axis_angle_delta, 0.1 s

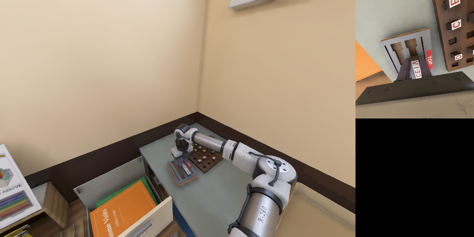R 710 175 854, 0 -1 -100, 75 -67 0, 24. Base. Camera 255 32 1422, 82 30 -49, 35 -94 0

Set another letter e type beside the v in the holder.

position: 0.1 0.0 0.4; rotation: -0.62 0.77 0.16 0.1; gripper: 3.2
base: 0.0 0.0 0.0
